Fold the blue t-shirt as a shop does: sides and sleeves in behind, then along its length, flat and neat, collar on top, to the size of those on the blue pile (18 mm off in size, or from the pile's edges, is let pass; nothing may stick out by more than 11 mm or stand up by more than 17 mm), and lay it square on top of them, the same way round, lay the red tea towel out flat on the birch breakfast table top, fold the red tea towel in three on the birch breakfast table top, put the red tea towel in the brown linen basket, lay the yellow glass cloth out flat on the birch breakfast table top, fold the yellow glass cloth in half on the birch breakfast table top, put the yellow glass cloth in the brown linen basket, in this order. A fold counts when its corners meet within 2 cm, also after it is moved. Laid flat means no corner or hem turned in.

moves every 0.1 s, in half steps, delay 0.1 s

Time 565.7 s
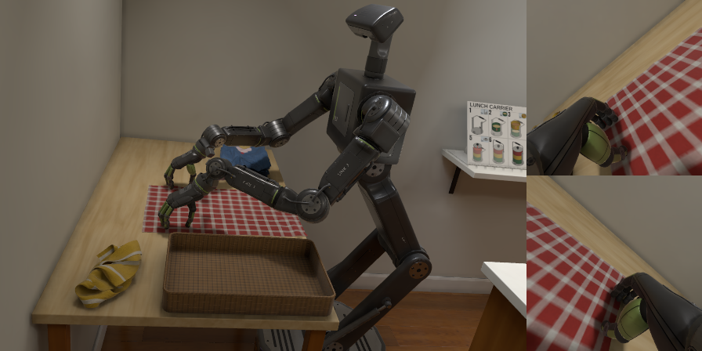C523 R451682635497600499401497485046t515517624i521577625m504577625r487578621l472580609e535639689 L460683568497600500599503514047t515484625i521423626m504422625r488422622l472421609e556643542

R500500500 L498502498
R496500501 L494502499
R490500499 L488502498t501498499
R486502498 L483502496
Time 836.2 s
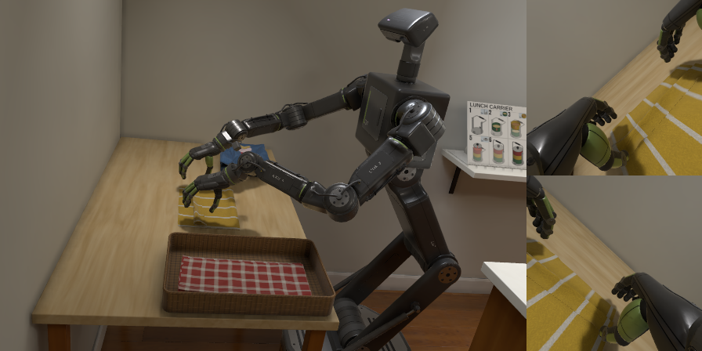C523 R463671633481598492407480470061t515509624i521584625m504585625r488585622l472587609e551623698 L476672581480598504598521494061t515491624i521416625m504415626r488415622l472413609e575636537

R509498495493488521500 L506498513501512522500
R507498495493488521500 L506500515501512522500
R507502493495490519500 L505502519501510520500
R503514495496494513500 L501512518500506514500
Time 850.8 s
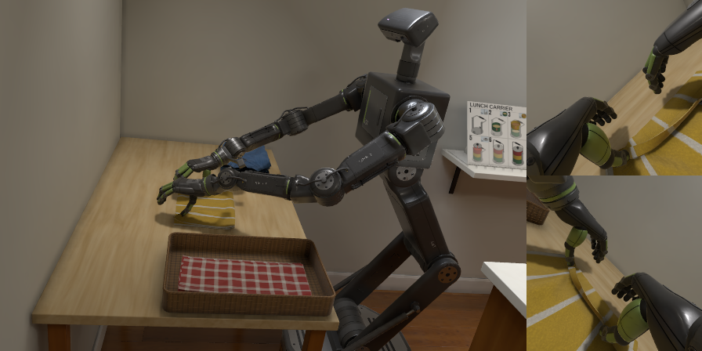C523 R460677619464591478423458452061t516509624i521584625m504585625r488585622l472587609e551627692 L454678586458591508589542482061t515491625i521416625m504415626r488415622l472413609e566631548

R498498500
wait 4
R502498500
hold
R502496500
R500494498
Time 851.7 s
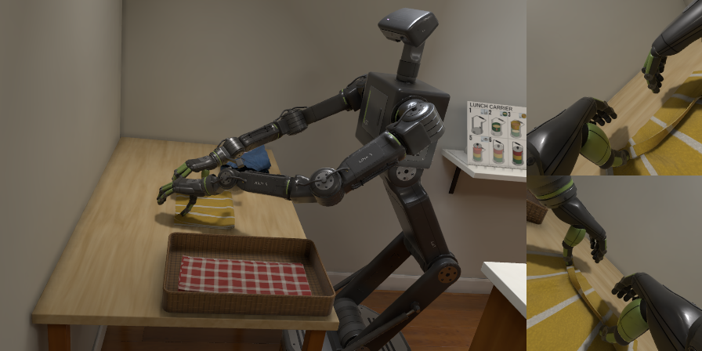C523 R459677619464591478423458452061t516509624i521584625m504585625r488585622l472587609e551626691 L454678586458591508589542482061t515491625i521416625m504415626r488415622l472413609e566631548

R496492499
R492492499
R490492499
R490492497
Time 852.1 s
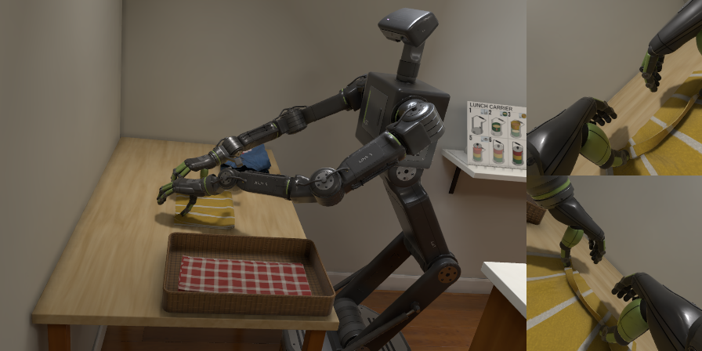C523 R458676619464591478423458452061t516509624i521584625m504585625r488585622l472587609e550625690 L454678586458591508589542482061t515491625i521416625m504415626r488415622l472413609e566631548

R490492497
R490494497
R490496497
R490498497
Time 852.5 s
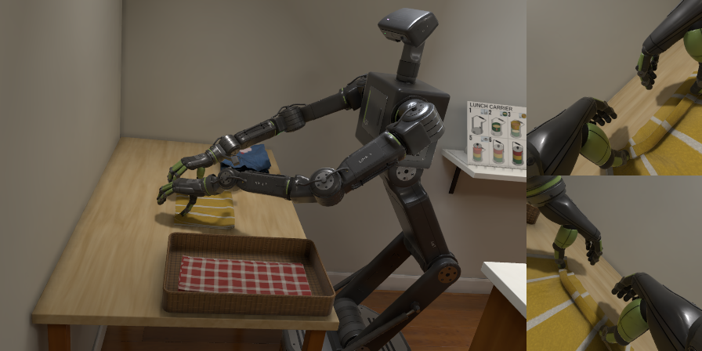C523 R455675618464591478423458452061t516509624i521584625m504585625r488585622l472587609e548622688 L454678586458591508589542482061t515491625i521416625m504415626r488415622l472413609e566631548

R490496497
R492498497
R494500499
hold
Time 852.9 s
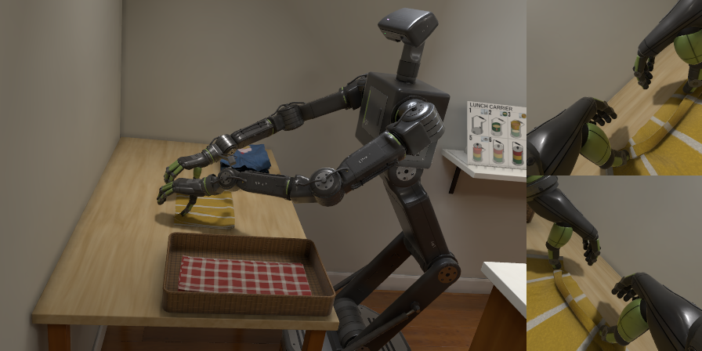C523 R452675618464591478423458452061t516509624i521584625m504585625r488585622l472587609e546620685 L454678586458591508589542482061t515491625i521416625m504415626r488415622l472413609e566631548

R500496500
hold
hold
hold
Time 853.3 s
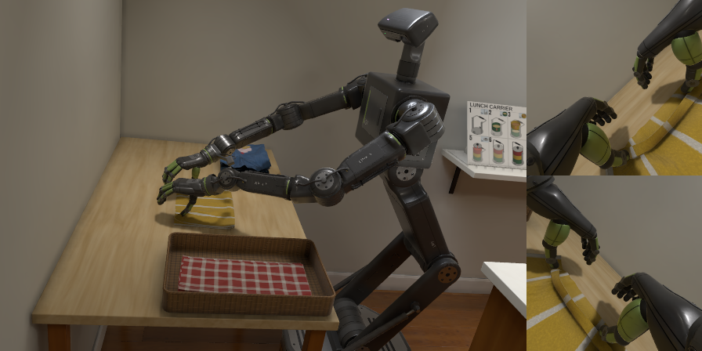C523 R451675618464591478423458452061t516509624i521584625m504585625r488585622l472587609e545619685 L454678586458591508589542482061t515491625i521416625m504415626r488415622l472413609e566631548

hold
hold
R506498499
hold
R506498499
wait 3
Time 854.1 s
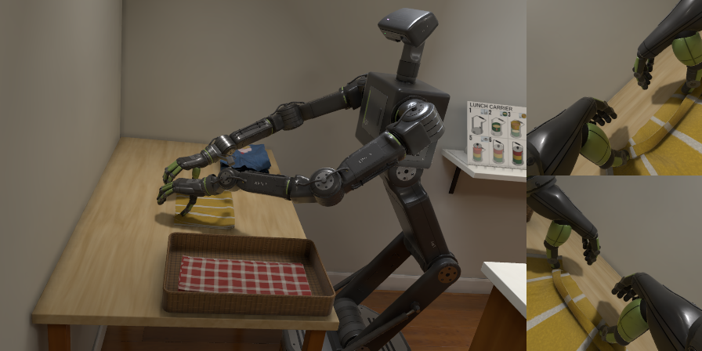C523 R451676618464591478423458452061t516509624i521584625m504585625r488585622l472587609e545620685 L454678586458591508589542482061t515491625i521416625m504415626r488415622l472413609e566631548

R505498505503504495500t499504500i500497500m500496500r500497500l500497500
R505498509505506491500t499513500i500488500m500488500r500488500l500488500
R506498515508508489500m500488500e490482499
R509502519510512484500t500507500i500492500m500492500r500492500l500495500e488480500
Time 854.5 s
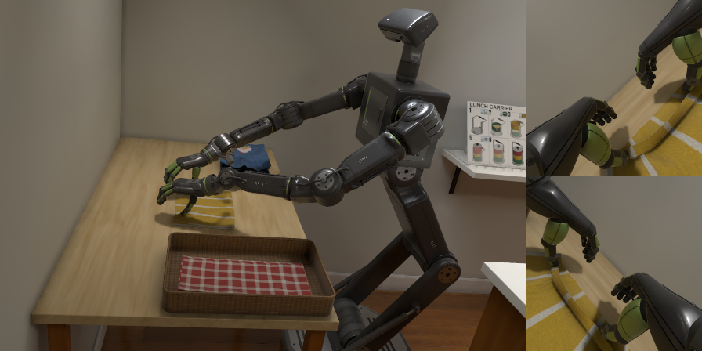C523 R452676619467593481420462454047t515516624i521578626m504578626r488578622l472580610e545619685 L454678586458591508589542482061t515491625i521416625m504415626r488415622l472413609e566631548

R509500521510514482500t501507499i500497499m500498499r500495500l500495500
R511500521509512480500t500501500i500497500m500497500
R511500523509512480500t500502500
R514502524509512480500t500505500i500496500m500498500
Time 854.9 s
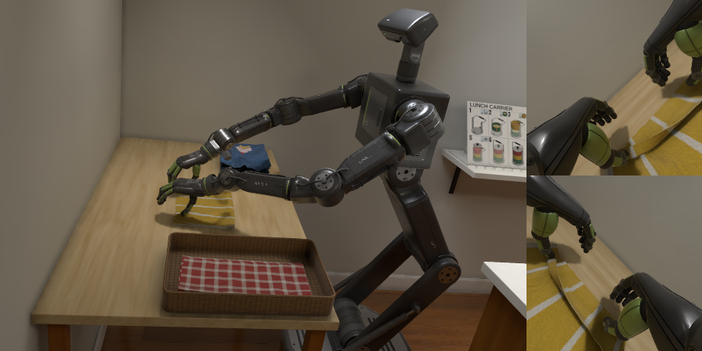C523 R453677624477597489413475458034t515523624i521572625m504573625r488572622l472574610e543615686 L454678586459591508589542482061t515491625i521416625m504415626r488415622l472413609e566631548

R514500524509512480500t502519496i500490498m500494499
R513500522507512481500t500503500i500497500m500498500
R511502519506512483500t500495501i500502500m500500501
R507500517506510487500
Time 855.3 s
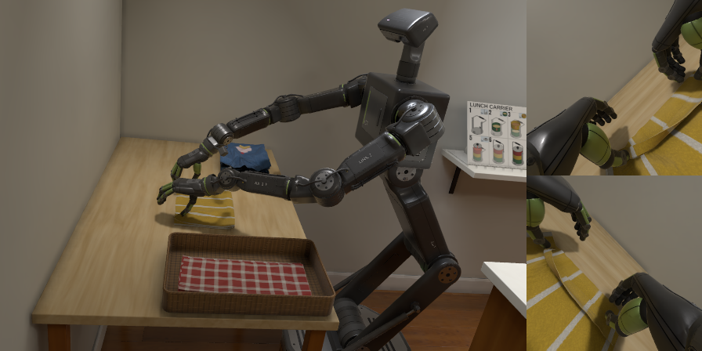C523 R456678630493600497406492467019t516533623i521565625m504568625r488571622l472572610e542613685 L454678586458591508589542482061t515491625i521416625m504415626r488415622l472413609e566631548

R506500511504506489500m500502500
R505500505503504492500
R504498501
hold
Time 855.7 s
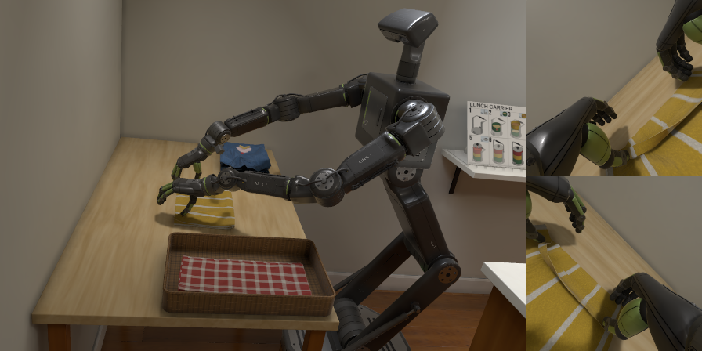C523 R457679632500600500404500471031t515524624i521570625m504570625r488571622l472572610e541611683 L454678586458591508589542482061t515491625i521416625m504415626r488415622l472413609e566631548

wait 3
R502498502
hold
R502498502
hold
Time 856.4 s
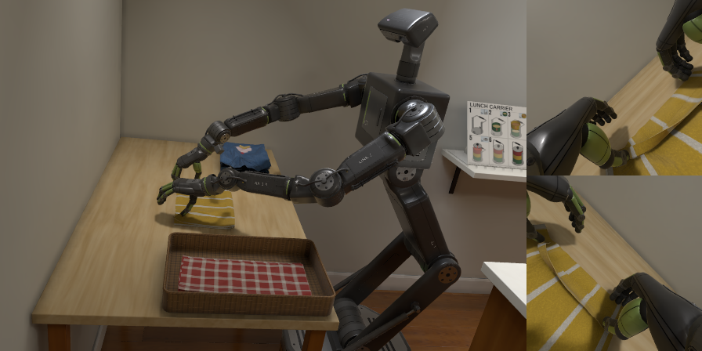C523 R457679632500600500404500471031t515524624i521570625m504570625r488571622l472572610e541611683 L454678586458591508589542482061t515491625i521416625m504415626r488415622l472413609e566631548

R502496500
hold
L504498499500498498500t500489500i500512500m500512500r500512500l500512500
L504500497499496494500
L505502495499494490500t500490500i500512500m500512500r500512500l500511500
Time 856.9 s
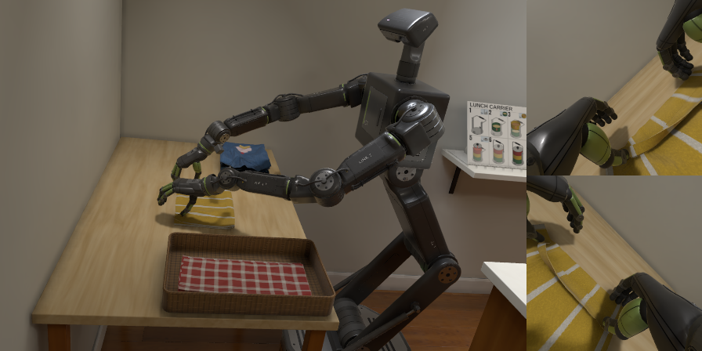C523 R457679632500600500404500471031t515524624i521570625m504570625r488571622l472572610e541611683 L454678586459591508589542483057t515489625i521418625m504417626r488417622l472415609e566631548

L505502493498490484500t500490500i500507500r500510500l500509500
L507502493497488482500t500491500i500505500m500506500r500505500l500505500
L507502493497488482500t500496500i500505500m500506500r500505500l500505500
L507504493497488482500i500501500m500501500r500505500l500505500
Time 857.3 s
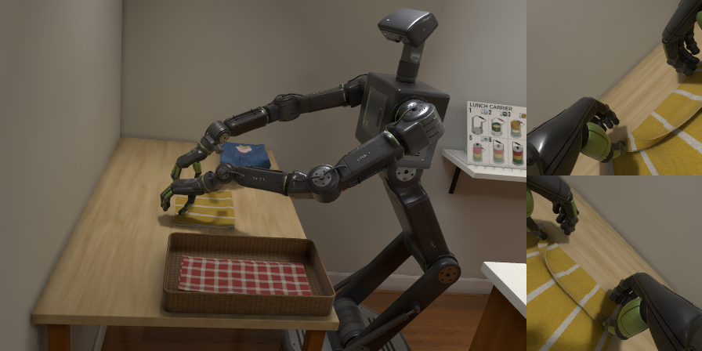C523 R457679632500600500404500471031t515524624i521570625m504570625r488571622l472572610e541611683 L456679584470595504595531489029t515475625i521431625m504431626r488432622l472430609e564629550

L507502493499488482500t500492498i500505499m500503499r500506500l500506500
L509502493499488482500t500499500i500501500m500501500r500502500l500502500
L509502493499488482500t500493498i500504499m500503499r500503500l500503500
L509500493499490482500t500502500i500499500m500501500r500497500l500497500
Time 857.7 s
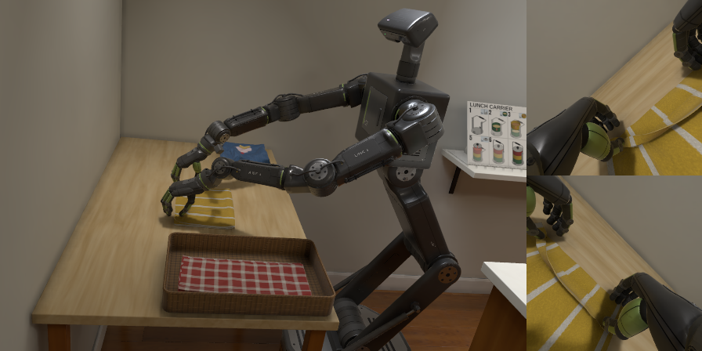C523 R457679632500600500404500471031t515524624i521570625m504570625r488571622l472572610e541611683 L457681583483598501598517498022t515471624i521435625m504434625r488436622l472434609e561626553

L509502493500490484500
L509500495500492488500
L509498495499494492500
L508498497499498496500
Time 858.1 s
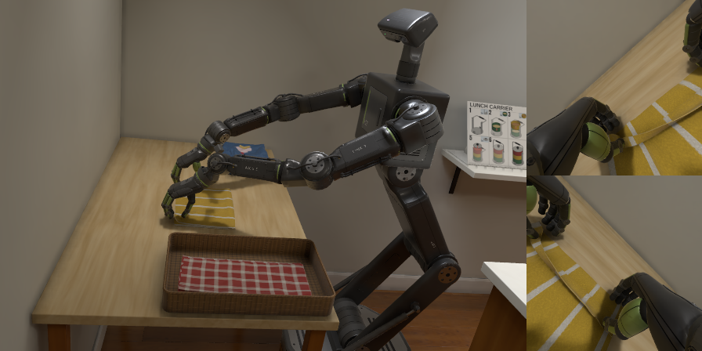C523 R457679632500600500404500471031t515524624i521570625m504570625r488571622l472572610e541611683 L459682581494600500600506504022t515472624i521434625m504435625r488434622l472432609e558622557

hold
hold
L502496500
hold
hold
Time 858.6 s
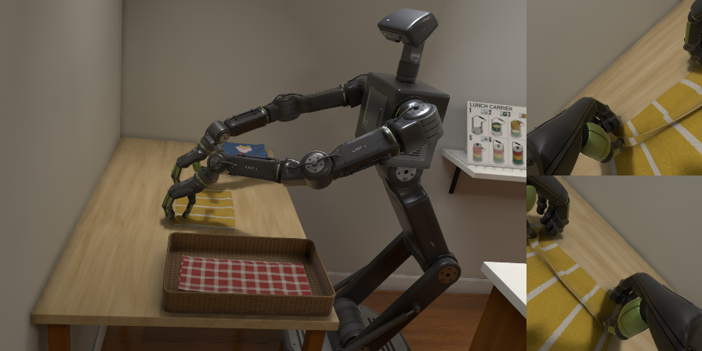C523 R457679632500600500404500471031t515524624i521570625m504570625r488571622l472572610e541611683 L459682581495600500600505505023t515472624i521434625m504435625r488434622l472432609e558622557

hold
L506496499t500496500i500503500m500505500r500505500l500505500
L510498499
L514498498i500503500m500505500r500505500l500506500
L514498498t500497500i500503500m500505500r500506500l500506500
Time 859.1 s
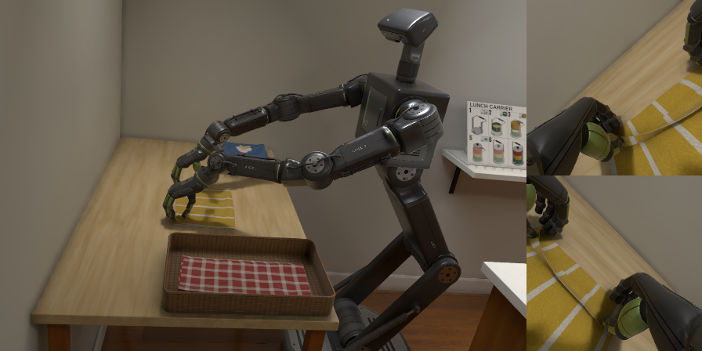C523 R457679632500600500404500471031t515524624i521570625m504570625r488571622l472572610e541611683 L459682581495600500600505505018t515469624i521436625m504438625r487437622l472435609e558623556

L512498498i500503500m500505500r500505500l500506500
L512500500t499498500i500503500m500505500r500506500l500506500
L510498501t499497501i500504501m500505500r500506500l500506500
Lm500505500r500506500l500506500
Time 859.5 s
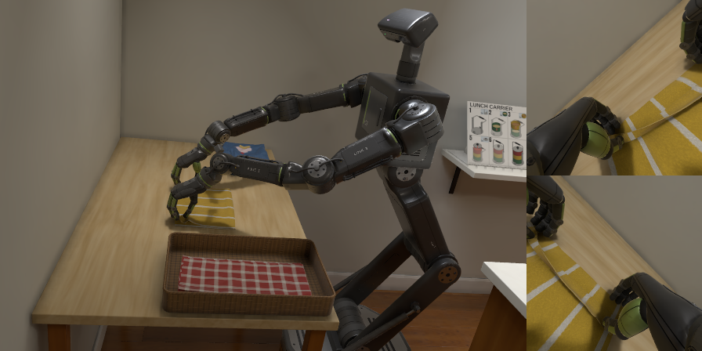C523 R457679632500600500404500471031t515524624i521570625m504570625r488571622l472572610e541611683 L461682581494600500600506505011t516467624i521439625m504444625r487443622l472442609e560625554

Lt500496500i500505500m500505500r500506500l501506500
Lt500494500i500507500m500506500r500506500l501505500
L504498499t500493500i500507500m500506500
Li500507499
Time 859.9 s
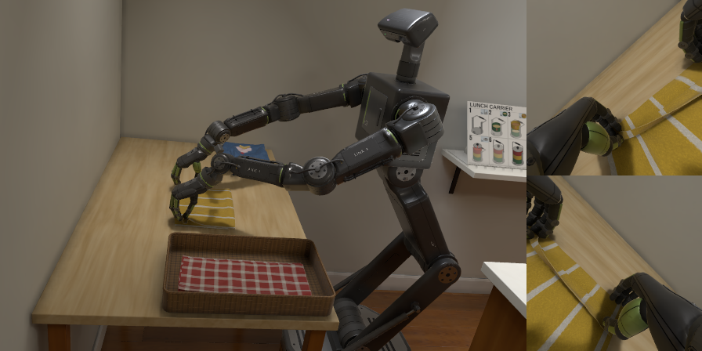C523 R457679632500600500404500471031t515524624i521570625m504570625r488571622l472572610e541611683 L462682581495600500600505505003t515464625i521444626m504448626r487450622l472448610e560625553

Lt500492499i500507498
Lt500491498
Lt500489496i499505498m501505497
Lt502478491i498510496m501509495
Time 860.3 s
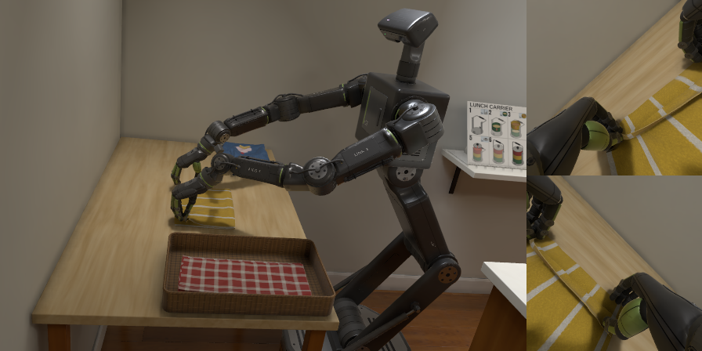C523 R457679632500600500404500471031t515524624i521570625m504570625r488571622l472572610e541611683 L462682581495600500600505505000t515461626i522450625m503450627r487453622l473451610e560625553

Lt503469485i498515493m501512493
Lt503467483i498518492m501512493
hold
Lt504471485
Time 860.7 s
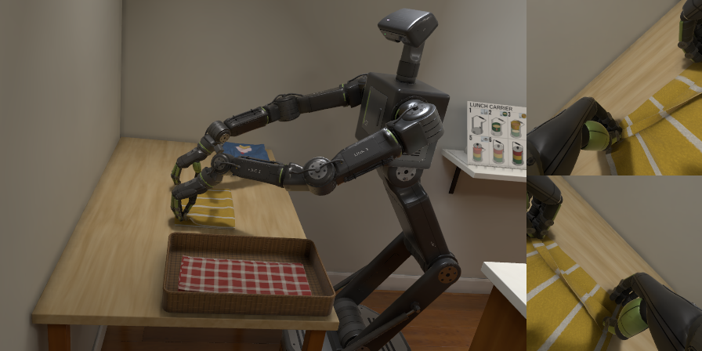C523 R457679632500600500404500471031t515524624i521570625m504570625r488571622l472572610e541611683 L462682581495600500600505505000t515455624i521449626m502452626r487453622l473451610e560625553

hold
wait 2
R508496503498498500500
R515494506496496501500
R521494507492492499500
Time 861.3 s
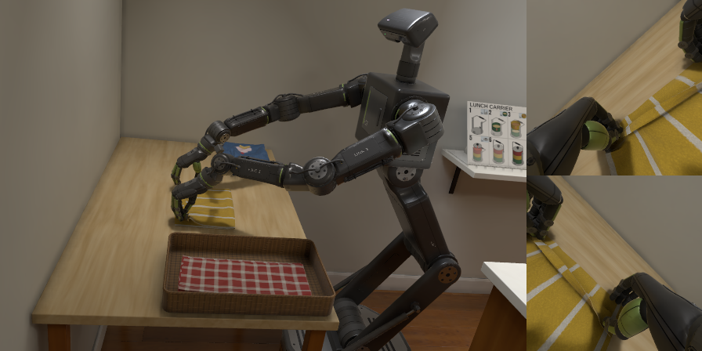C523 R457679632500600499405500470031t515524624i521570625m504570625r488571622l472572610e541611684 L462682581495600500600505505000t514454623i522450626m502454625r487453622l473451610e560625553

R521494505490490499500
R520496499490490499500
R517498493490490499500
R515500490490490499500
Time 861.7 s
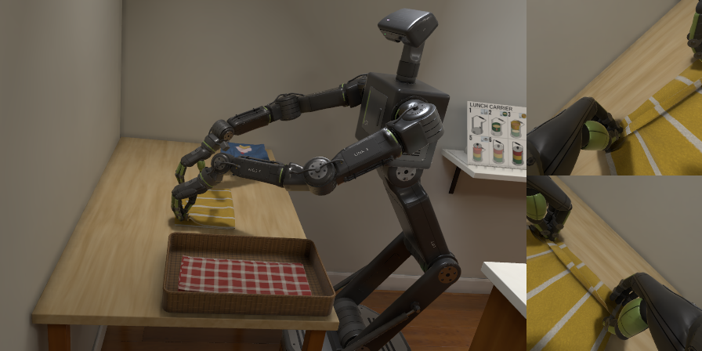C523 R460678633500600494406498465031t515524624i521570625m504570625r488571622l472572610e543612691 L462682581495600500600505505000t514454623i522450626m502454625r487453622l473451610e560625553

R512502484488490500500
R508504475490490499500
R505504467492492499500
R505504465494494501500
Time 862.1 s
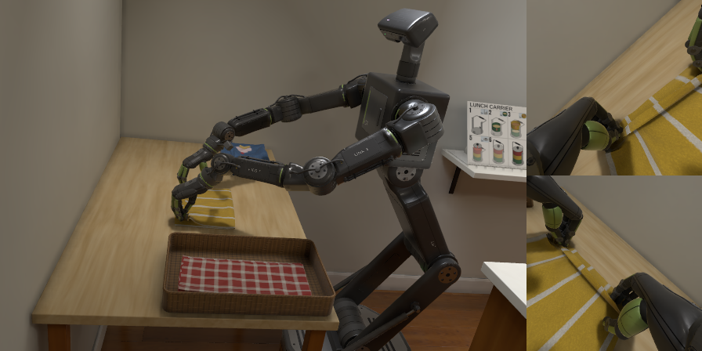C523 R463679629502599485410495458031t515524624i521570625m504570625r488571622l472572610e544614691 L462682581495600500600505505000t514454623i522450626m502454625r487453622l473451610e560625553

R504502469
R502500475
R502498484
R503498492
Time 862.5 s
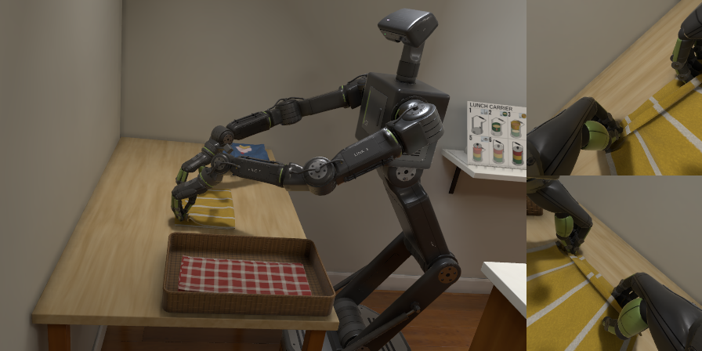C523 R463680623502598483411494455031t515524624i521570625m504570625r488571622l472572610e543616686 L462682581495600500600505505000t514454623i522450626m502454625r487453622l473451610e560625553

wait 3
R504496499
hold
Rt500505500i500497500m500495500r500495500l500495500
R502496500
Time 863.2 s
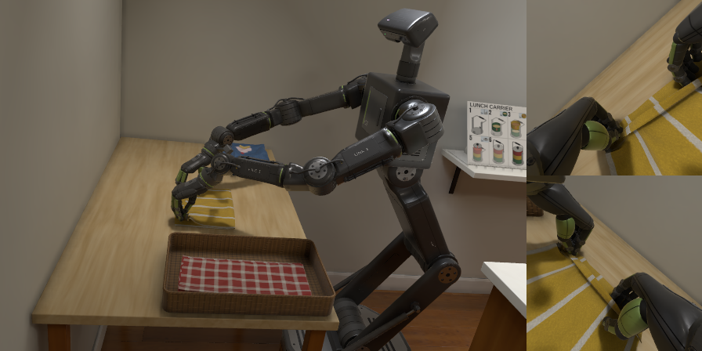C523 R463680622502599483411494455031t515524624i521570625m504570625r488571622l472572610e543616686 L462682581495600500600505505000t514454623i522450626m502454625r487453622l473451610e560625553

R500496500t500505500i500497501m500495500r500495500l500495500
R500496498t500505500i500497501m500495500r500495500l500494500
R500498498t500504500i500496500m500495500r500495500l500494500
R500498498t500504500i500494500m500495500r500495500l500494500
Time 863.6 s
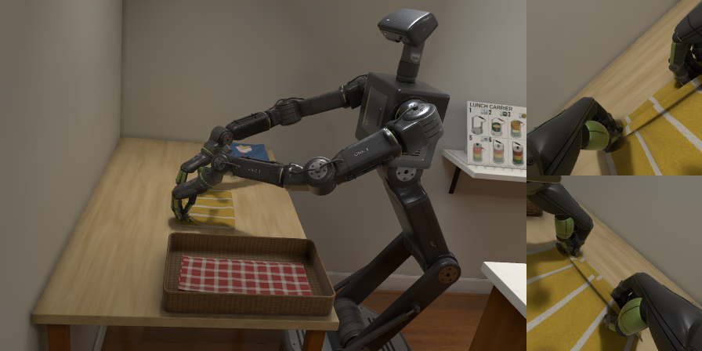C523 R462680622502599483411494455022t515529624i521566626m504564625r488565622l472566610e543616685 L462682581495600500600505505000t514454623i522450626m502454625r487453622l473451610e560625553

R500496498t500504500i500494500m500495500r500495500l500494500
Rt500504500i500495500m500495500r500495500l500494500
R502496498t499504500i500494500m500495500r500495500l501494500
Rt499505500i500494500m500495500r500494500l501494500
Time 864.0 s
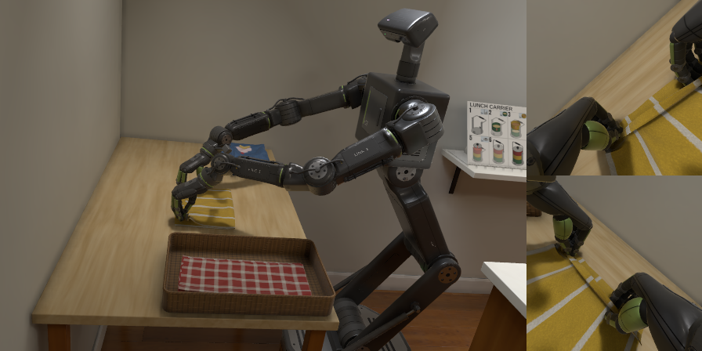C523 R462680621502599483411494455010t516534624i521560626m504558625r488559622l472558610e543616684 L462682581495600500600505505000t514454623i522450626m502454625r487453622l473451610e560625553

Rt500505500i500494500m500495500r500494500l500494500
Rt500505500i500493499m500495500r500494500l500494499
Rt500505500i500493499m500495500r500494500
Rt500506500i500493499m500494500
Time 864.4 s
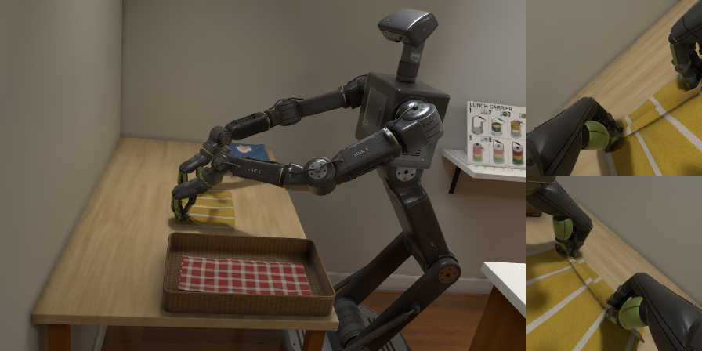C523 R462680621502599483411494455000t515539625i521554626m504552626r488552622l472551610e543616684 L462682581495600500600505505000t514454623i522450626m502454625r487453622l473451610e560625553

Rt500508499
Rt500510497i500493498m500497498r500498499
Rt502523491i499487495m501494496
Rt503533485i498481492m501491495
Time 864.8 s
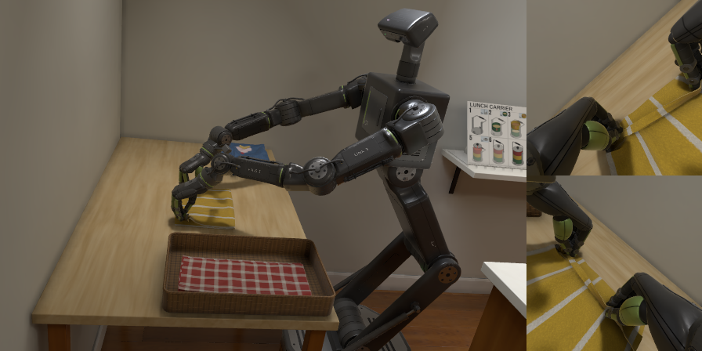C523 R462680621502599483411494455000t515538626i521552626m504549627r488548622l472549609e543616684 L462682581495600500600505505000t514454623i522450626m502454625r487453622l473451610e560625553

Rt503536483i497479491m501490495
Rt503535483
hold
hold
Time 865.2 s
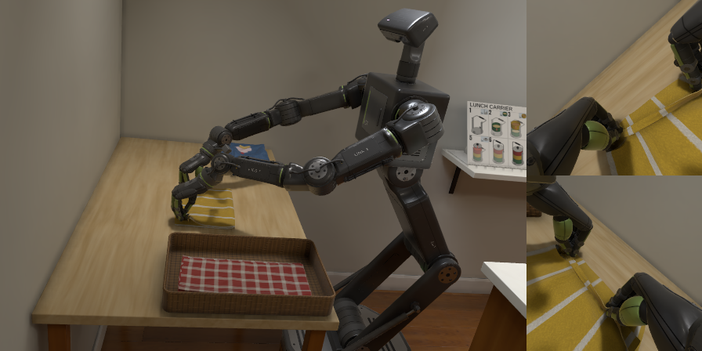C523 R462680621502599483411494455000t514541625i521550626m505549626r488547621l472549609e543616684 L462682581495600500600505505000t514454623i522450626m502454625r487453622l473451610e560625553

hold
Rm500490494
hold
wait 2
Rm503491495
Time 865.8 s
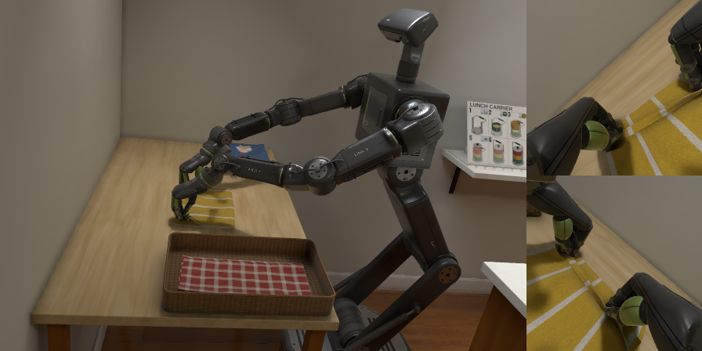C523 R462680621502599483411494455000t514542625i521550626m502548626r488547621l472549609e543616684 L462682581495600500600505505000t514454623i522450626m502454625r487453622l473451610e560625553

hold
hold
hold
hold
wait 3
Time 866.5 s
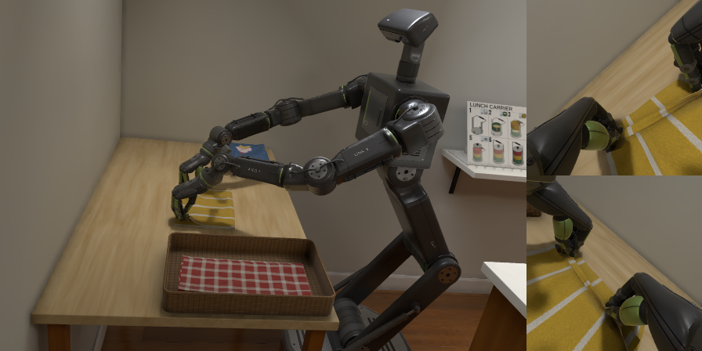C523 R462680621502599483411494455000t515542625i522551626m505549626r488547621l472549609e543616684 L462682581495600500600505505000t514454623i522450626m502454625r487453622l473451610e560625553

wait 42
R502494500 L504496499
R502492500 L504494497
R502488500 L502490498
R502486502 L502488498
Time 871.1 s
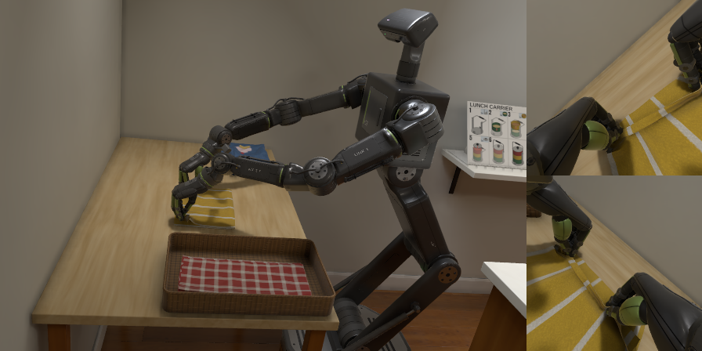C523 R461679621502599483411494455000t516542625i522552626m506549626r488547621l472549609e543615684 L462681581495600500600505505000t514453623i522451625m502453625r487453622l473451610e560625553

R500484502 L504486497
R496482501e493486493 L503486495
R494482501 L503484495
R490484501 L503484495
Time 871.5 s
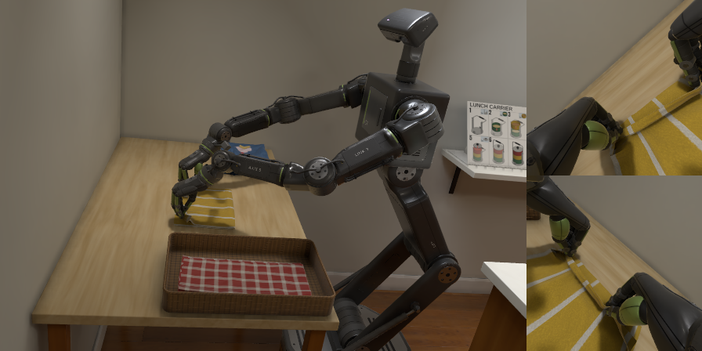C523 R460676621502599483411494455000t516542625i522552626m506549626r488547621l472549609e542614684 L462679580495600500600505505000t514453623i522451625m502453625r487453622l473451610e560625552

R490490499 L503488493
R490492499 L503490492
R490494501 L501492494
R492494501 L501494494
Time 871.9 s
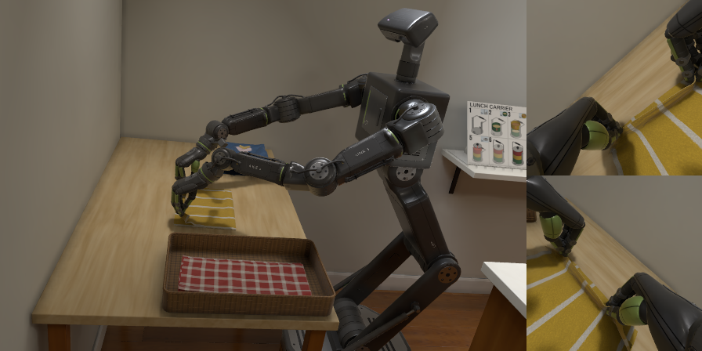C523 R458675621502599483411494455000t516542625i522552626m506549626r488547621l472549609e541612682 L462677579495600500600505505000t514453623i522451625m502453625r487453622l473451610e561625551

R496496503
R498496502 L503496495
hold
hold
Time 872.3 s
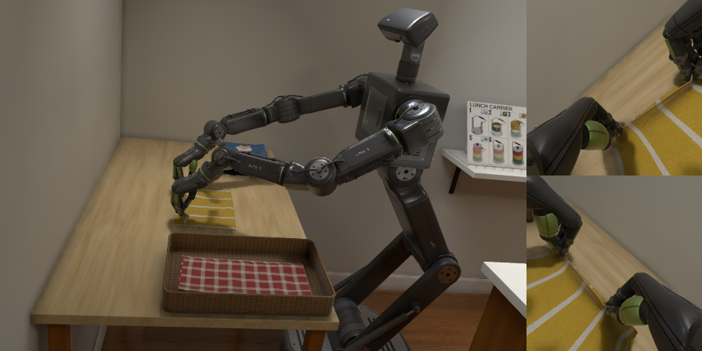C523 R456675621502598483411494455000t516542625i522552626m506549626r488547621l472549609e541612679 L462676579495600500600505504000t514453623i522451625m502453625r487453622l473451610e560624551

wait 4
R503498504 L502498498
L502498498500502500500
R503498504 L502498498500506500500
R503500504 L502500498500506502500
